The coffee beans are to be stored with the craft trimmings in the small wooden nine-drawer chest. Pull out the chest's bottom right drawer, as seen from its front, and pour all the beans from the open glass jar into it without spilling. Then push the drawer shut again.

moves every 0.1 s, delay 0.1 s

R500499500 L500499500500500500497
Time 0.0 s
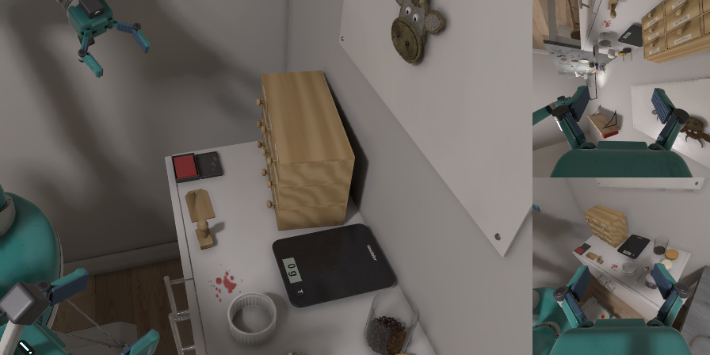C543 R460616319552537577579514441096e371582313 L431622457561556444572491569096e328581465

L502502499502502499500
L506507498506505498490
L513514496510510497500
L519521493515515496488
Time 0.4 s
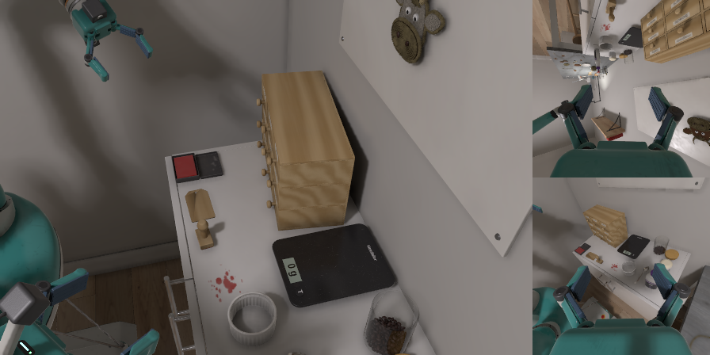C543 R460616319552537577579514441096e371582313 L434626456558559444577483562086e332581467

R500499500 L523526492518518495500
L524528492520520494487
L524528492521520493500
L525528492521520493488
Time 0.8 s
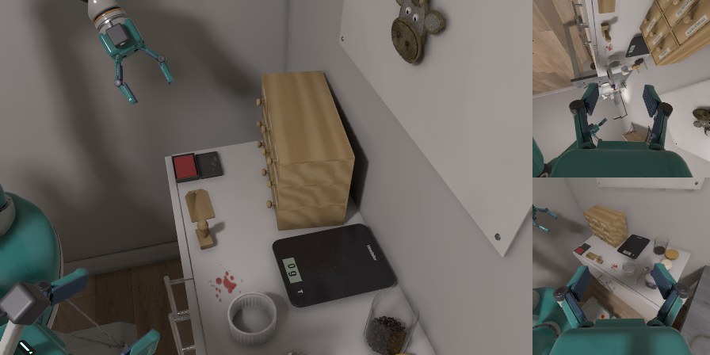C543 R460616319552537577579514441096e371582313 L444639452547571448588462528068e347583470

L525528492520520494500
L525528492520520494488
L525528492520520493500
L525528492520520493488
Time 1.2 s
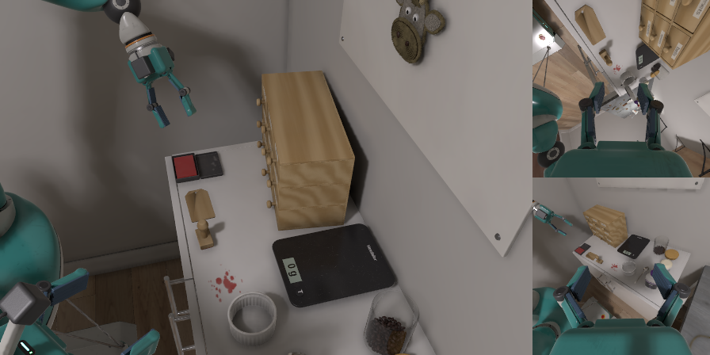C543 R460617319552537577579514441096e371582313 L454650449540581457587452491051e359586469

L525528492521520493500
L525528492521520493491
L525528493520519494500
L525528493520519494500
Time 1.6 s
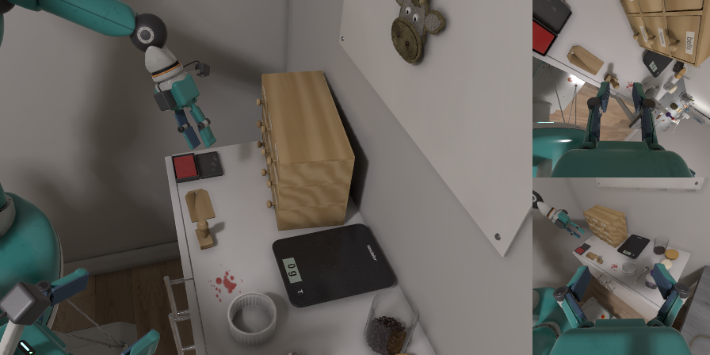C543 R460617319552537577579514441096e371582313 L466663445537588472573453450037e374590466

L525528492521520493500
L525527492521520493500
L525527493520520493500
L526527493520520493500
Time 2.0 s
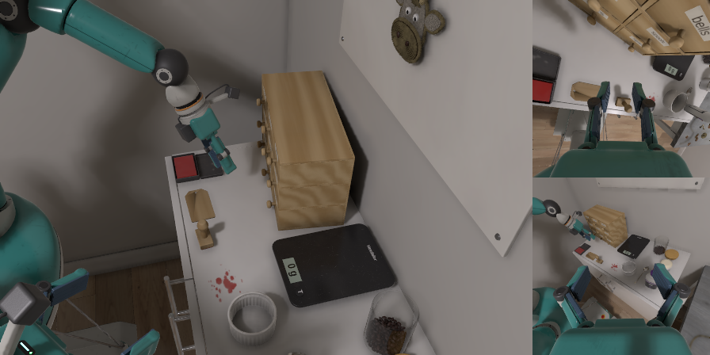C543 R460617319552537577579514441096e371582313 L478676442540591488548468418037e387596460

L525527493520519494500
L524525492519518494500
L519520494516515494500
L514513496511511496500
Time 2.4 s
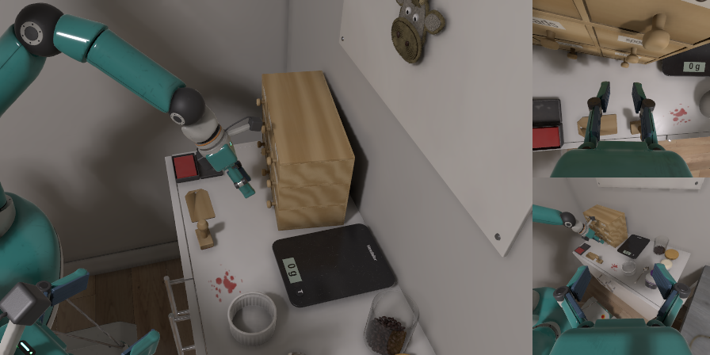C543 R460617319552537577579514441096e371582313 L489689439547588502519492402037e398604453

L507507498506506498500
L502502500
L500499501501500499500
hold
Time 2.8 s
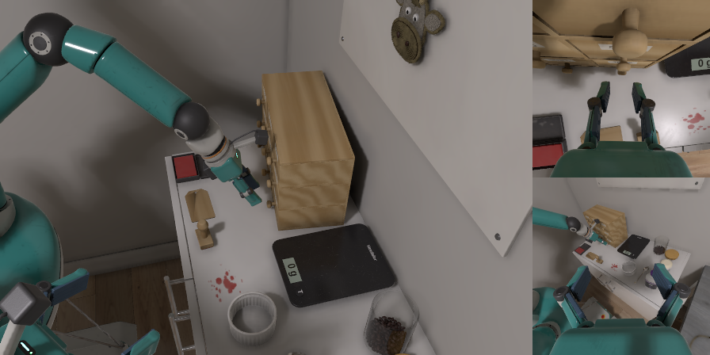C543 R460617319552537577579514441096e371582313 L492692438549587506511500401037e401608451

L499498500
hold
L502502500
L506508500
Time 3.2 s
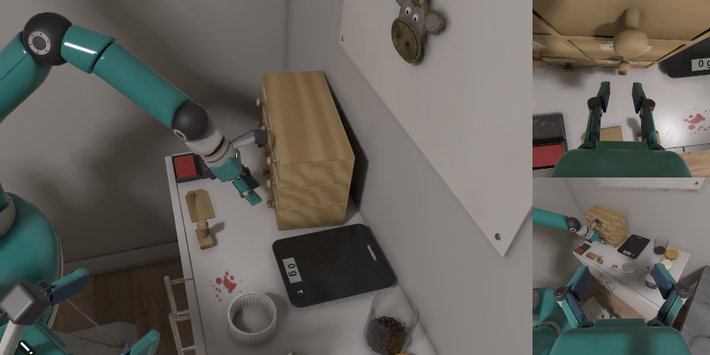C543 R460617319552537577579514441096e371582313 L492692438550587506511500401037e401607451

L510514500
L512518500
L512517500
L509512500500499500476
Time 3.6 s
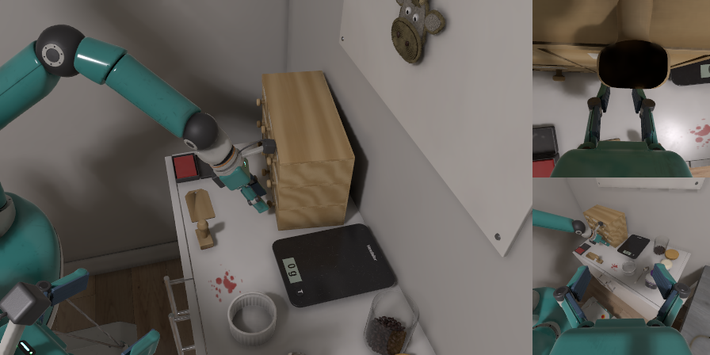C543 R460617319552537577579514441096e371582313 L496699438549587506511500401037e406613450

L505507501
L502503501
hold
hold
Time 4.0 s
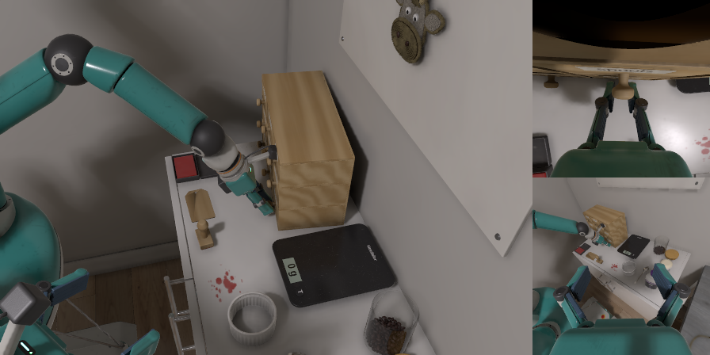C543 R460617319552537577579514441096e371582313 L499702438549587506512500401017e408617449

L500499500500500500493
hold
hold
hold
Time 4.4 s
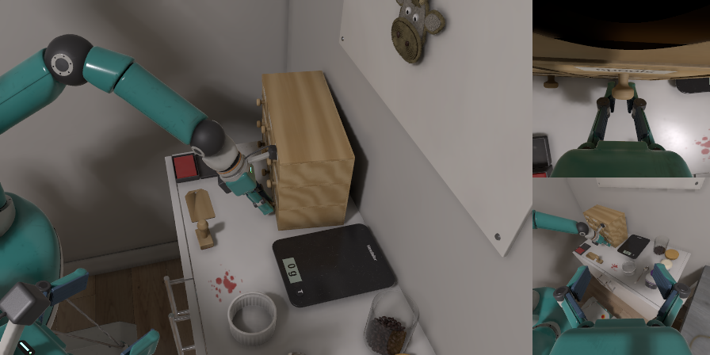C543 R460616319552537577579514441096e371582313 L499702438549587506512500401016e408617449

L499499499
L492498499500500502500
L484498498499500504500
L476498497499500506500
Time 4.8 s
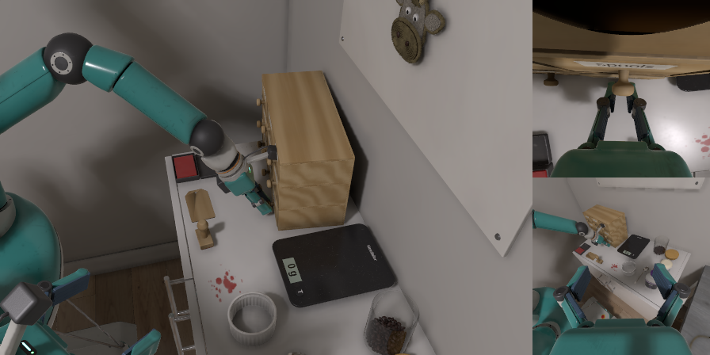C543 R460617319552537577579514441096e371582313 L497702438548588506512500401017e408616450

L471498496499500508500
L469498496499500509500
L469498496499500509500
L469499496
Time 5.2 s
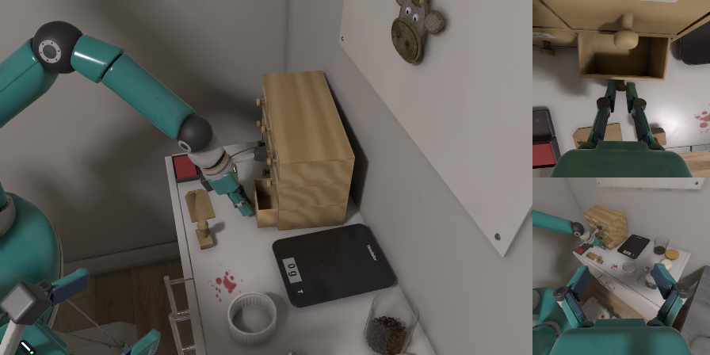C543 R460617319552537577579514441096e371582313 L485702437538592505512500401017e404611451

L470499496500501503500
L474499496
L480499497
L488499498500500501500
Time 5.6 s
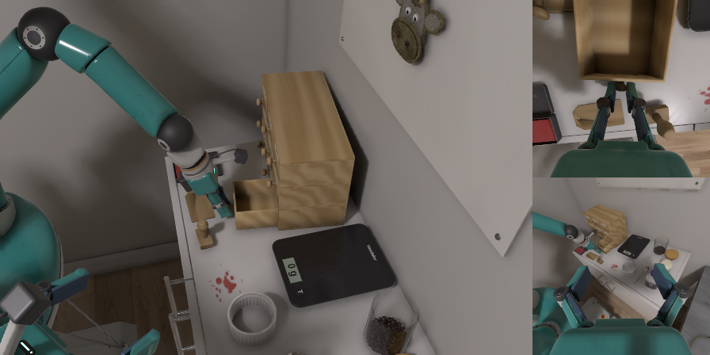C543 R460617319552537577579514441096e371582313 L474702435535594504512500401016e399605452

hold
hold
hold
L499499500500500500500
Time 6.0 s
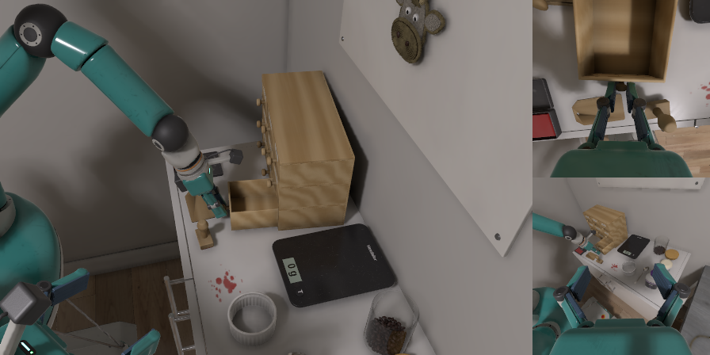C543 R460617319552537577579514441096e371582313 L472702435534594504512500401016e398604452

hold
hold
hold
R502506504500501503500 L499499500500500500513
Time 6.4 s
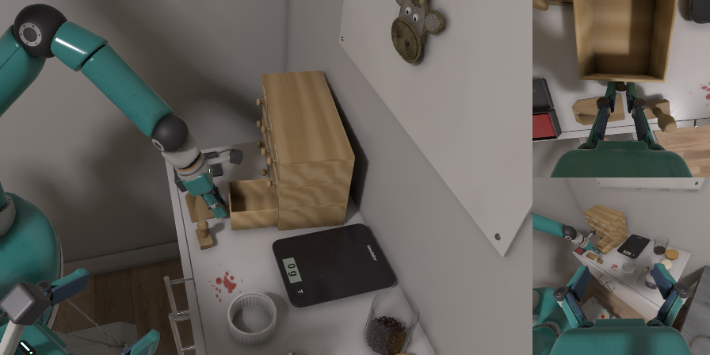C543 R460617319552537577579514441096e371582313 L472702435534594504512500401016e398604452

R505516510500503506500
R508527517499504510500
R509536522498506513500
R509541525497506514500 L501498500
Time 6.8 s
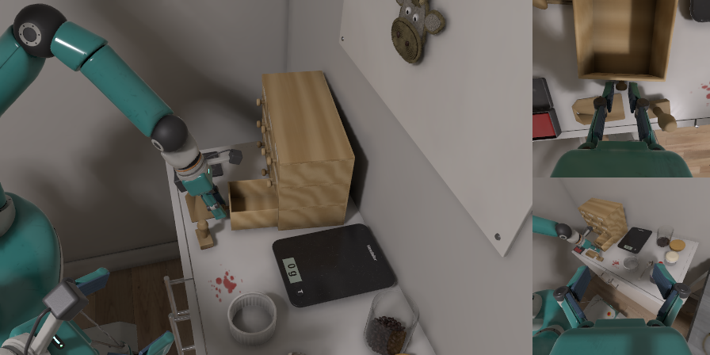C543 R463626325550543575574522437096e372582313 L472702435534594504512500401029e398604452

R508543527496506514500 L500497500
R507544528494506513500 L498490499
R506543528493505512500 L497481499
R507543527493505510500 L495468500
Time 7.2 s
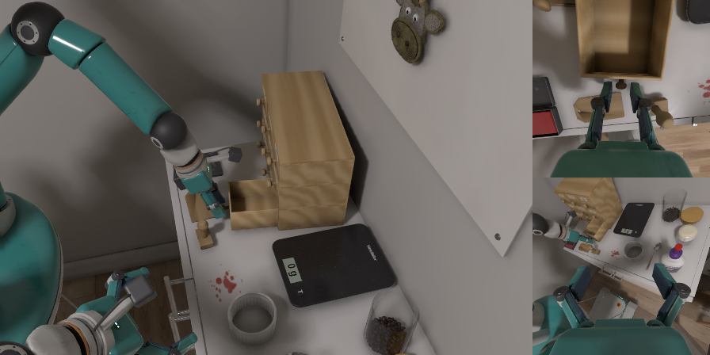C543 R467646337546558567563532429096e375583313 L472699435534594504512500401030e397603452

R509544527492505509500 L493459503500500501500
R511543527491505507500 L491459515500501501500
R514542526490505505500 L489465528
R520540524490506502500 L488476540500502500500
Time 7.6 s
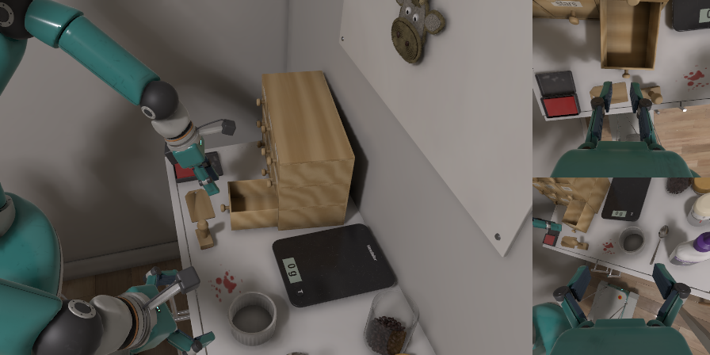C543 R471666349542572555553530421096e384585313 L469683440534594504511500401030e389596454

R526538522490507499500 L489486547500503500500
R533534520490509496500 L489491549500503500500
R537527518492509493500 L490493547500502500500
R530516511495507493500 L492494534500502500500
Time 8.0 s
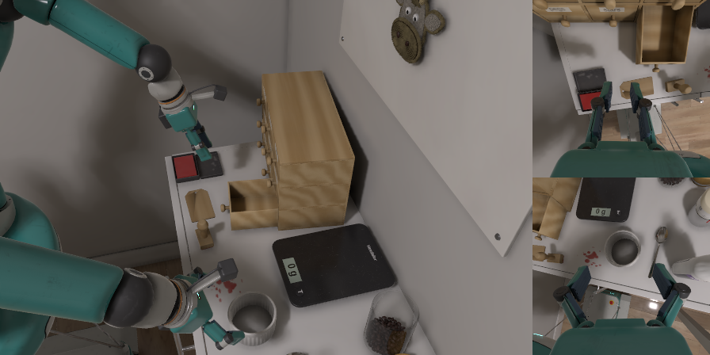C543 R484683359549578539544516412096e401590318 L464677460534594502507500400030e379592464

R520507505497505495500 L495496519
R516502502499504495500 L496496512
R514503502498503496500 L497497512
R514503503498503496500 L497497513501501501500
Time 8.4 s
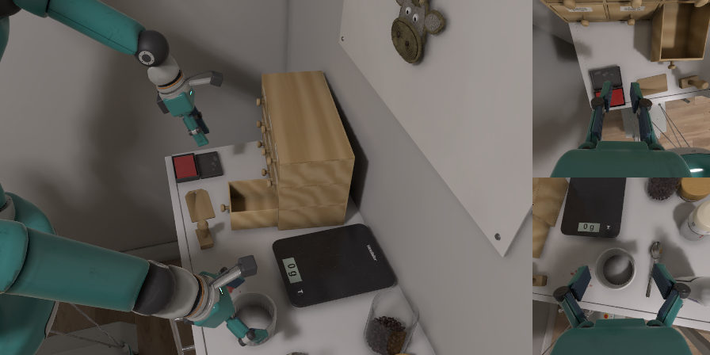C543 R493687361558575532539509408096e410594322 L461676469535594502505500400030e376592468

R515502504499503496500 L497497513
R518502503500504494500 L497497513500501500500
R533502503499507490500 L496497516
R548500504499510485500 L496496516
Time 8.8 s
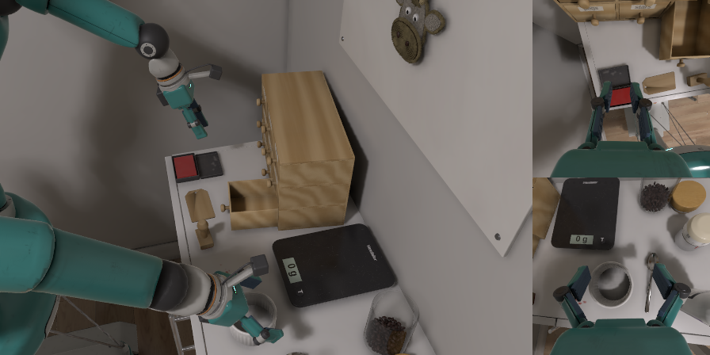C543 R501689363566571527534504406096e415597324 L460675475534594501504500400030e374592471

R553497500501512482500 L498497510500501500500
R553492496502512480500
R550487491502512480500
R544485489503511481500
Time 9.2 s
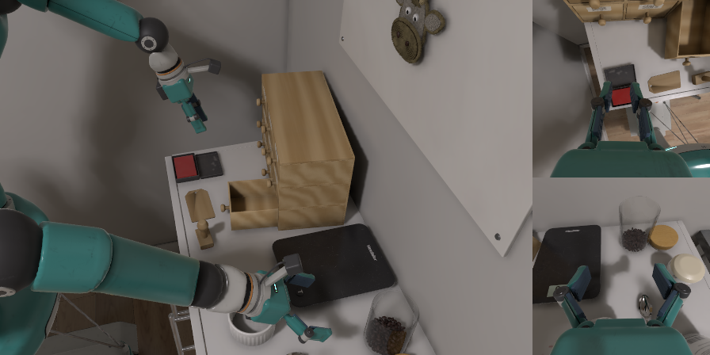C543 R525688362585550514517499401096e426608330 L460674479534594501503500400030e373593472

R533487490503508484500 L499499500
R521490492502506489500
R510494495
R502497498500501498500
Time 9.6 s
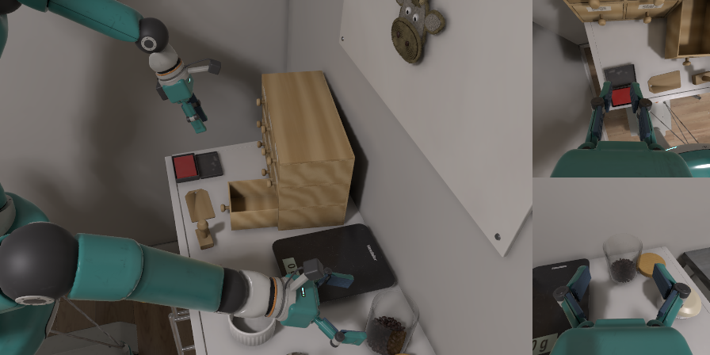C543 R538683359595532506506500400096e433616333 L460675479534594501503500400030e373593472

hold
hold
hold
hold
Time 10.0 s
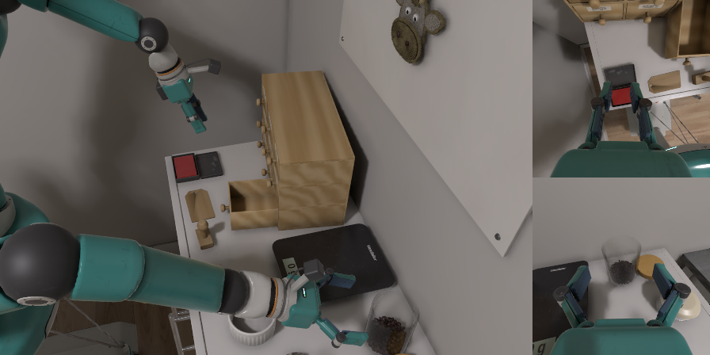C543 R538683359595531505506500400096e434617334 L460675479534594501503500400030e373593472

R499498500 L499498500
R499497500 L499497500
hold
hold
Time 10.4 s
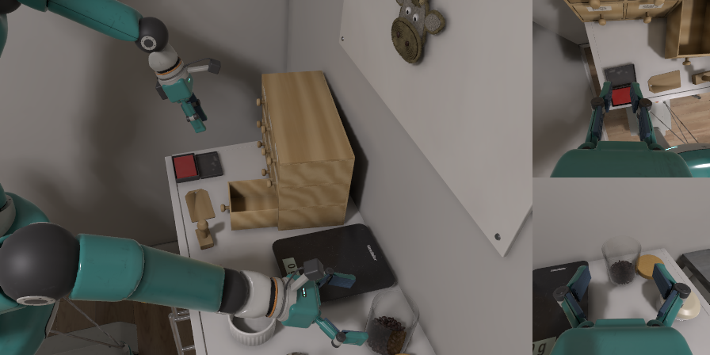C543 R538683359595531505506500400096e434617334 L459674479534594501503500400030e373592472

R501499500
R507504500
R515510500
R522515501
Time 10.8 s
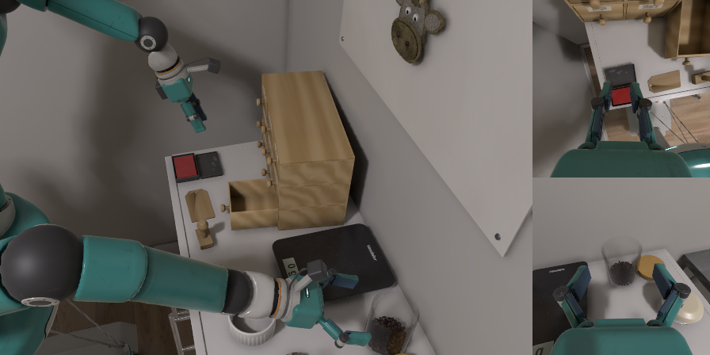C543 R540684359595531505506500400096e434618334 L459674479534594501503500400030e373592472

R525517502
R526517502
R525517501
R520513500
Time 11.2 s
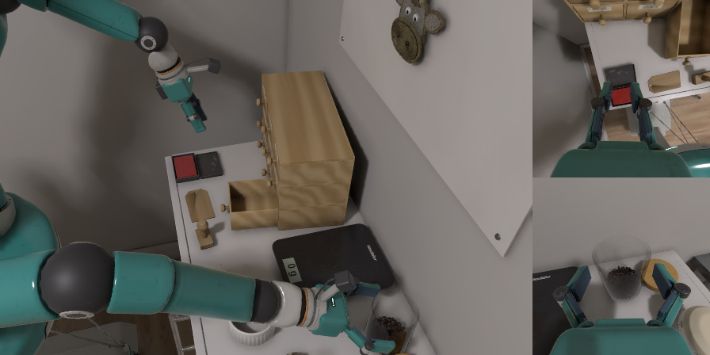C543 R552692360595531505506500400096e440630337 L459674479534594501503500400030e373592472

R513508500500500500472
R506503501
R502501500
hold
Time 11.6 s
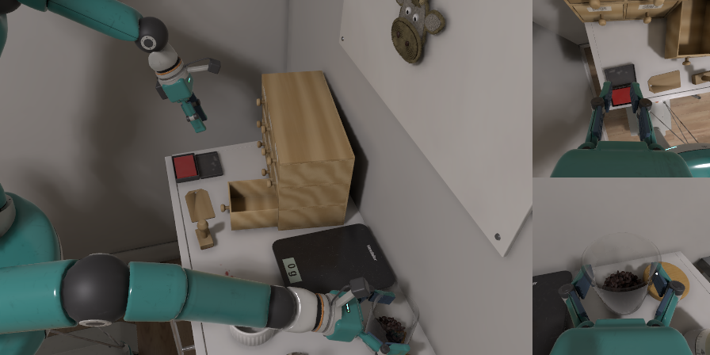C543 R557696360595531505506500400083e443639340 L459674479534594501503500400030e373592472

hold
hold
hold
R497491502
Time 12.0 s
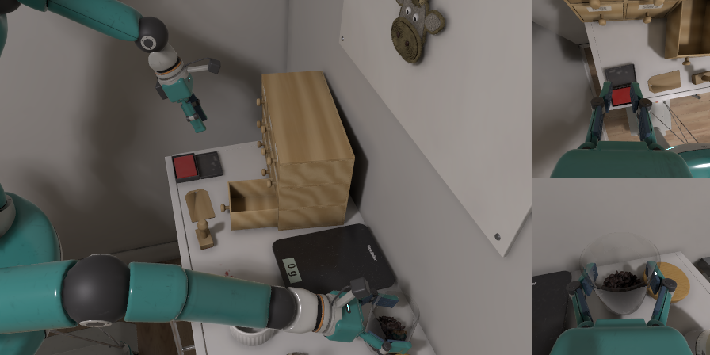C543 R557696360595531505506500400077e444640340 L459674479534594501503500400030e373592472

R494482503
R491471504499500499500
R484467506497500499500
R473471508493500499500
